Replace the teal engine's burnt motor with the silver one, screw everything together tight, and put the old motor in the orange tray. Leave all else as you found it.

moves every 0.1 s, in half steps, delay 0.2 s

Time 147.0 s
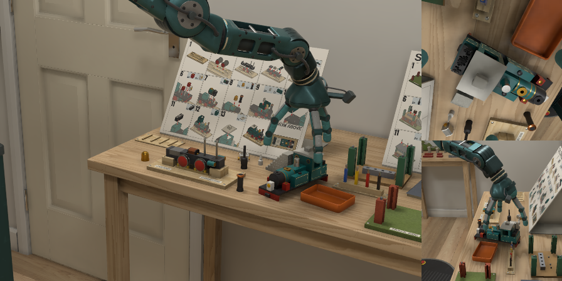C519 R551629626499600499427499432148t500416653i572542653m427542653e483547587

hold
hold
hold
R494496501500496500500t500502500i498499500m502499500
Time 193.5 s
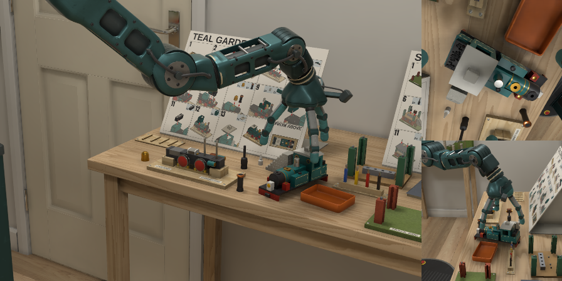C519 R549632624500600500427500432148t500416653i573542653m427542653e476579584

R500548500
R500524500
hold
hold
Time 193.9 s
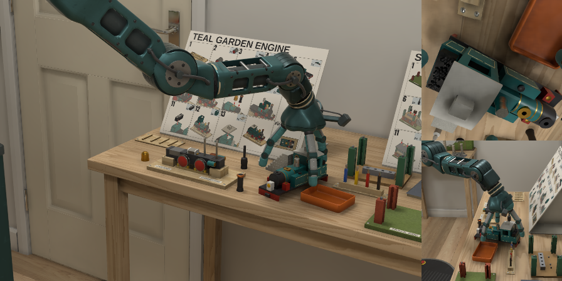C519 R549645624500600500427500432148t500416653i573542653m427542653e477578584

hold
R500502502t500505500i496497500m505497500
R500504502500498500500
Rt500505500
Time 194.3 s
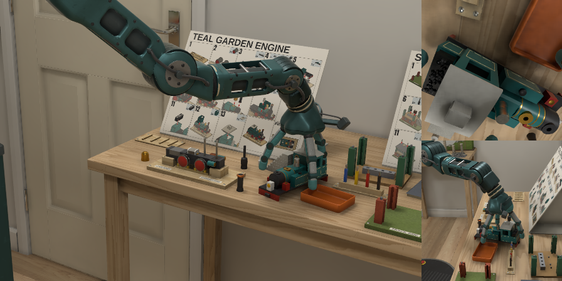C519 R549645624500600500427500432148t500417653i572542653m428542653e477578584

Rt500503500i498499499m503498499
Rt500503500i497498500m503498500
Rm503498500
Rt500503500i497498500m504498500
Rt500503500i497498500
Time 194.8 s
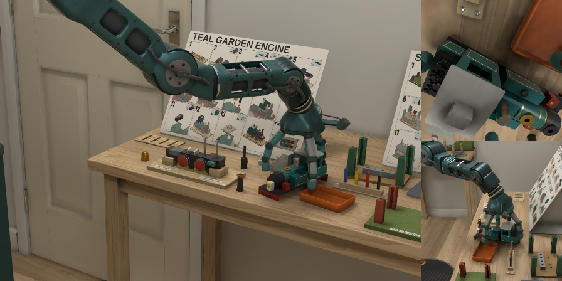C519 R549646624500600500427500431136t500423653i567538653m434538653e477578584

Rt500498500m504498500
Ri497498500m504498500
hold
Ri497498500m504498500
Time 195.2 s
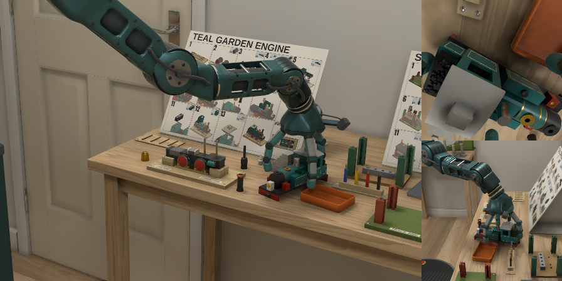C519 R549646624500600500427500431130t500423653i563536653m439535653e477578584

Ri497498500m504498500
Rm504498500
Ri497498500m504498500
Ri497498500m504498500
Rm504498500
Ri497498500m504498500
Ri497498500m504498500
Ri497498500m504498500
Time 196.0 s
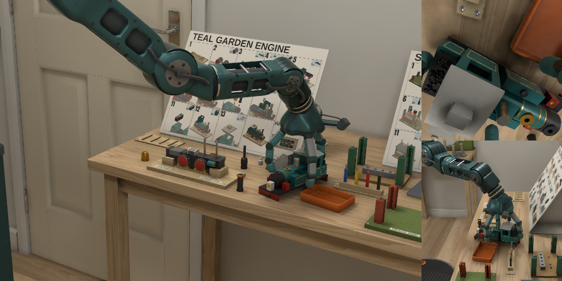C519 R549646624500600500427500431119t500422653i556532653m448530653e477578584

Ri497498500m504498500
Ri497498500m504498500
Ri497498500m504498500
Ri497498500m504498500
Ri496498500m504498500
Rm504498500
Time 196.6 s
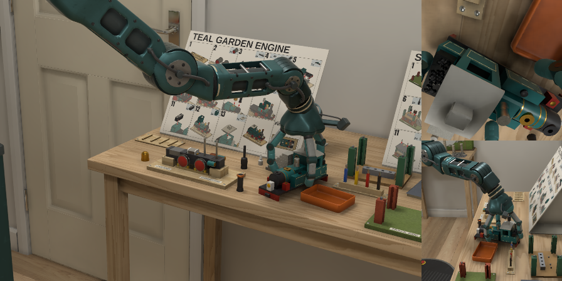C519 R549646624500600500427500431111t500422653i552530653m453527653e477578584

Ri496498500m504498500
Ri496498500m504498500
Ri496498500m504497500
Ri496498500m504497500
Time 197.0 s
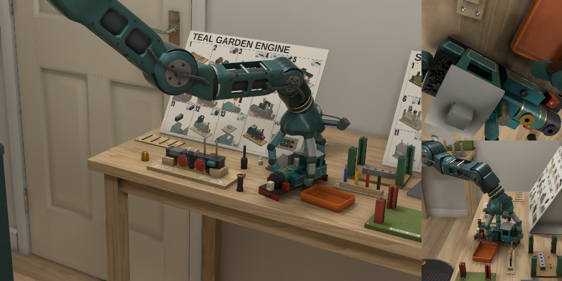C519 R549646624500600500427500431105t500422653i548528653m457525653e477578584

Ri496498500m504497500
Ri496498500m504497500
Ri496498500m504497500
Ri496497500m505497500
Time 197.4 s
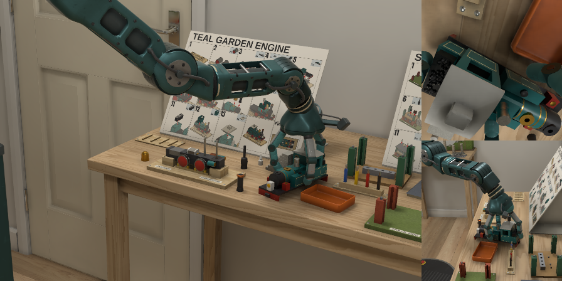C519 R549646624500600500427500431099t500421653i544525653m462522653e477578584

Ri496497500m505497500
Ri495497500m505497500
Ri495497500m500500499
Ri495497500m499500500
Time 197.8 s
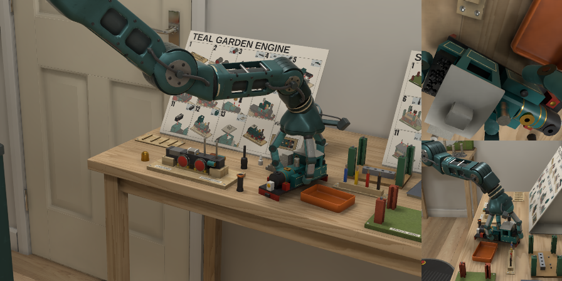C519 R549646624500600500427500431092t500421652i539523653m466520653e477578584

Ri495497500
Rt500515500i497498499m505497499
Rt500522500i488493496m514492496
Rt500528500i479488492m523487492
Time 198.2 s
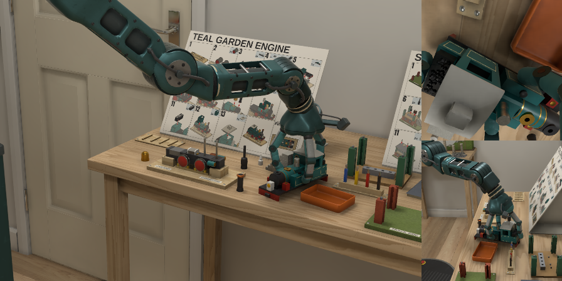C519 R549646624500600500427500432090t500421653i536520653m465520653e477578584

Rt500525500i473485489m528484488
Rt500521500i472485489m528485488
Ri472486489m528486488
Ri472486489m528486488
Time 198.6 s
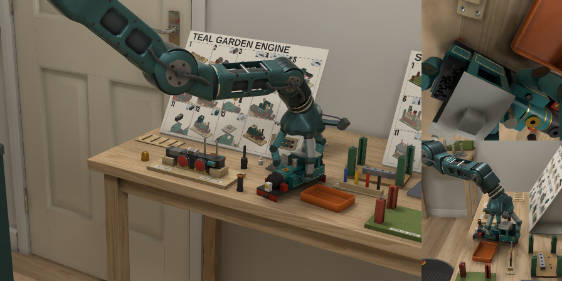C519 R549646624500600500427500432078t500434652i534520652m468518652e477578584

R500496500i472487489m528487488
R500484500i472487489m529487488e500482502
R500468500i472488489m529488488e500466502
R502450500i471488489m529488488e500454500
R500440500i471489489m530489488e500456500
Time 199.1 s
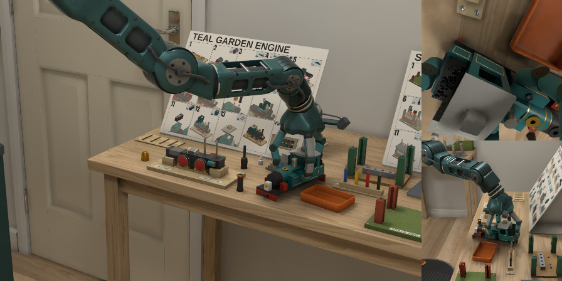C519 R549643624500600500427500431077t500435652i534520652m468518652e477575584

R500440500i471489489m530490488e500456500
R500450500i470489489m530490488e500456500
R500456500t500519500i470490489m531491488e500456502
R500456500i470490489m531491488e500456502
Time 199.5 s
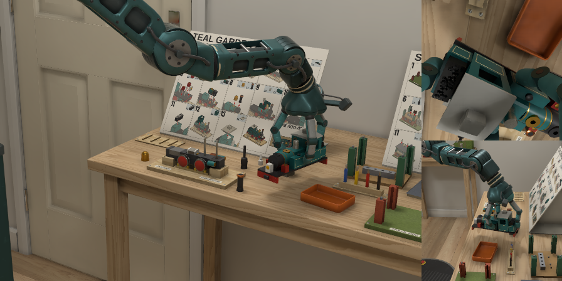C519 R549632624500600500427500431077t500435652i534519652m468518652e477566584

R500452500i469490488m531491487e500456500
R498454500t500518500i469490488m531491487e500456502
R498454500i469490488m532491487e500456502
R498454500t500517500i470491489m532492487e500456502
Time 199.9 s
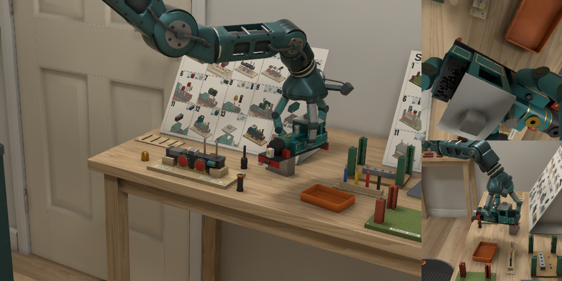C519 R549623624500600500427500431077t500435652i534519652m468518652e477557584

R500454500i470491489m532492488e502454502
R500462500t500517501i469492489m532492488e502452502
R500476500t500516501i469492489m532492487e504462503
Ri469492489m532493487
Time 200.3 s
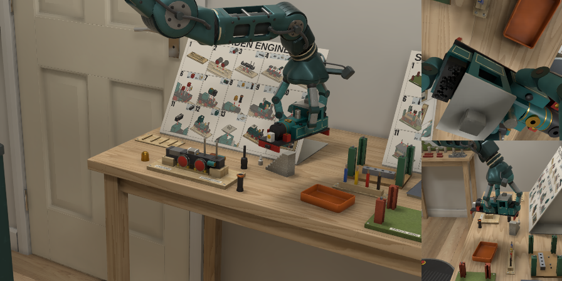C519 R549615624500600500427500432077t500435652i534520652m468518652e477548584

Ri469492489m532493488
Rt500515501i469493489m532493488
Ri469493489m532494488
Ri469493489m532494488
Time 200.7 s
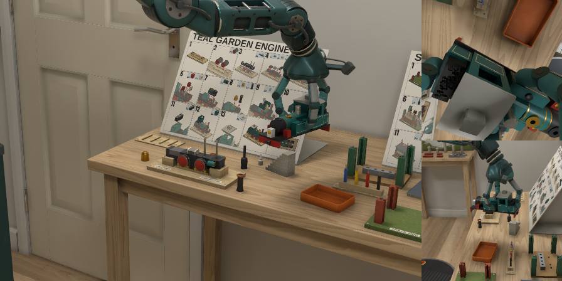C519 R549614624500600500427500431077t500434652i534520652m468518652e477546584

Ri469494489m532493488
R496496499498498500500i468494489m532493488
R489496502500494500500i468494489m532493488
R481498505500486500500i468494489m532493488
R472500507500478500500i469494489m532493488
R463500512500470500500i469494489m532493488
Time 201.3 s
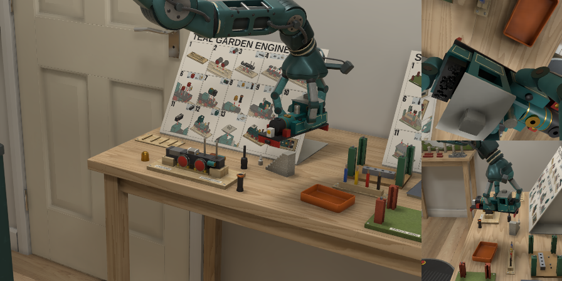C519 R547614625500600500430500428077t500434652i534519652m468518652e475548584

R457500513500466500500i469494489m532493488
R455500515500464500500t500514501i468494489m532493488
R453500514500464502500i468494489m532493488
R453502514500464502500i469494489m532493488
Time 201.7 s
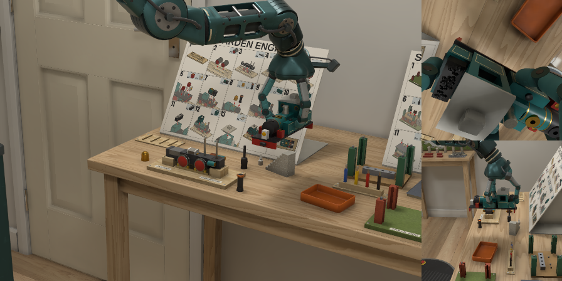C519 R539615627501600500449501414077t500434652i534520652m468518652e471552582

R455502515500462502500i469494489m532493488
R453502512500462502500i469494490m532493488
R453500514500464500500i468494489m532493488
R453502514500464500500i468494489m532493488
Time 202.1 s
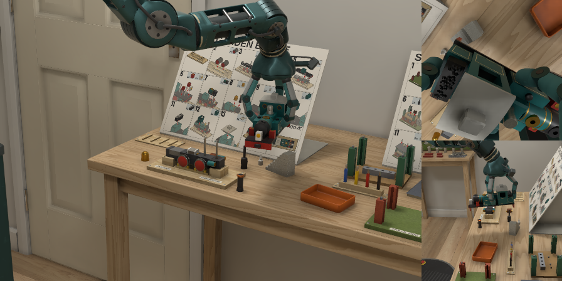C519 R530616630500600500473500404078t500434652i534520652m468518652e466556582

R453500514500464502500i469494489m532493487
R453500512500464502500i469494489m532493488
R455502513500464500500i469494489m532493488
R455502515500462500500i468494489m532493488
